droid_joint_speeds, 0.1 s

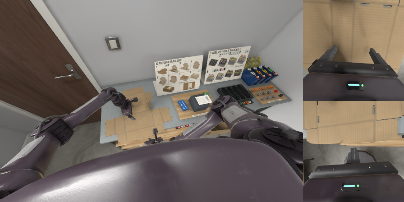R joints 46 32 -128 111 22 -62 100, 263 -32 33, 45 21 -87, 10 -98 -18, 0. L joints 48 22 -72 64 -62 -20 27, 496 58 42, 0 -26 -97, -100 -1 0, 105. Torso joints 882. Base. Head -12 58. Camera 123 -14 778, 52 -11 -85, -21 -98 0

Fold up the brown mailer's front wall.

[-0.02, -0.01, 0.02, -0.03, -0.01, 0.00, 0.00, 1.00, -0.01, 0.00, 0.00, -0.01, 0.01, 0.01, -0.01, 0.04, -0.001, 0.000, 0.000, 0.00, 0.00, 0.00]
